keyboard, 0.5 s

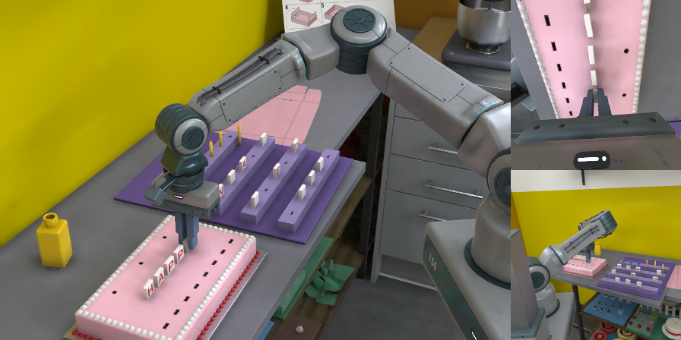R -120 737 1013, 0 100 0, -92 0 39, 7. Base. Camera 804, 0 50 86, 100 0 0

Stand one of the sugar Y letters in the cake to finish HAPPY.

> z23
